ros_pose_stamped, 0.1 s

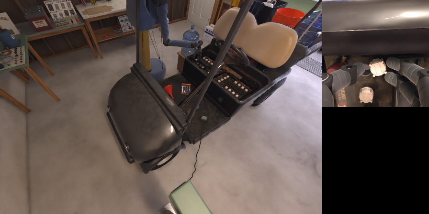R 478 -647 545, 0 0 -100, 100 -6 0, 38, tips 0 -31 177, 15 30 178, -15 29 178. Base. Camera -934 -1977 1822, 29 51 -81, 87 -50 0
pose: {position: {x: 0.4780, y: -0.6468, z: 0.5449}, orientation: {x: 0.728, y: 0.685, z: 0.001, w: 0.000}}
gripper: {position: 0.0379}
thumb: {thumb_x: 0.0000, thumb_y: -0.0310, thumb_z: 0.1765}
index: {index_x: 0.0152, index_y: 0.0296, index_z: 0.1778}
middle: {middle_x: -0.0152, middle_y: 0.0292, middle_z: 0.1784}
base: {forward: 0.0000, left: 0.0000, turn_left: 0.000}

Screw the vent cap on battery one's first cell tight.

pose: {position: {x: 0.4780, y: -0.6467, z: 0.5429}, orientation: {x: 0.728, y: 0.685, z: 0.002, w: 0.001}}
gripper: {position: 0.0374}
thumb: {thumb_x: 0.0000, thumb_y: -0.0312, thumb_z: 0.1765}
index: {index_x: 0.0152, index_y: 0.0291, index_z: 0.1781}
middle: {middle_x: -0.0152, middle_y: 0.0297, middle_z: 0.1784}
